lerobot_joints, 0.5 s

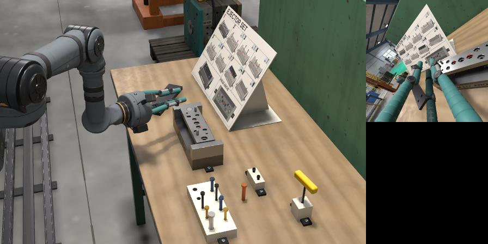R joints 11 -68 91 94 64 -103 -142, 638 348 144, 89 42 -16, 42 -91 -4, 25. Torso joints 940. Base. Camera 336 -968 966, 19 80 -56, 97 -25 -2
{"j1.pos": 10.8, "j2.pos": -68.4, "j3.pos": 91.4, "j4.pos": 94.3, "j5.pos": 64.2, "j6.pos": -103.4, "j7.pos": -142.3, "grip.pos": 20, "t1.pos": 940.5, "forward.pos": 0.0, "left.pos": 0.0, "turn_left.pos": 0.0}

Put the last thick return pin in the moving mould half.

{"j1.pos": 16.3, "j2.pos": -69.6, "j3.pos": 68.7, "j4.pos": 117.4, "j5.pos": 53.5, "j6.pos": -81.7, "j7.pos": -129.0, "grip.pos": 25, "t1.pos": 940.4, "forward.pos": 0.0, "left.pos": 0.0, "turn_left.pos": 0.0}
